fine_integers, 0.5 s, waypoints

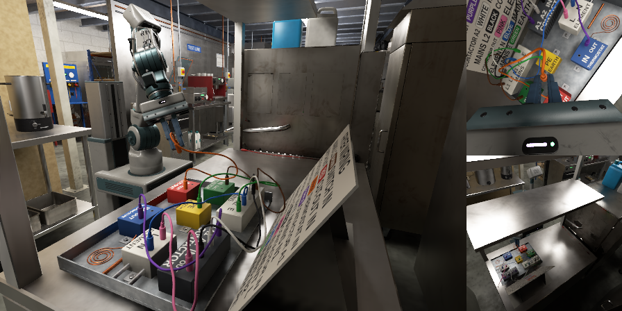R 485 -331 207, 46 -18 -87, -76 -58 -28, 11. Base. Camera 865 -839 356, -39 88 -28, 91 41 1
48463,-33149,20746,-26300,14078,-7748,1069,0,0,0

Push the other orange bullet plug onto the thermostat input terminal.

46391,-40727,12616,-29339,12500,-9678,40,0,-1,0
